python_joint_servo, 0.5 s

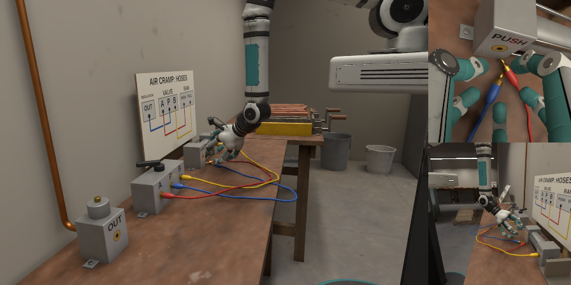R joints -19 60 121 24 -48 108, 584 97 65, 73 -8 -68, -31 -93 -22, 50, tips 0 -33 146, 32 -10 147, 19 26 147, -20 27 147, -31 -10 147. Torso joints 812. Base. Camera -12 891 380, 58 -77 -27, -80 -60 -4
arm.servo_j([-0.327, 1.047, 2.108, 0.426, -0.837, 1.890])
arm.gripper.move(0.050)
arm.move_thumb(0.000, -0.033, 0.146)
arm.move_index(0.032, -0.010, 0.147)
arm.move_middle(0.019, 0.026, 0.147)
arm.move_ring(-0.020, 0.027, 0.147)
arm.move_little(-0.031, -0.010, 0.147)
torso.move(0.812)
base.move(0.000, 0.000, 0.000)

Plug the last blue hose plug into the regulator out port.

arm.servo_j([-0.271, 1.129, 2.045, 0.355, -0.853, 1.912])
arm.move_index(0.031, -0.010, 0.147)
arm.move_ring(-0.020, 0.028, 0.147)
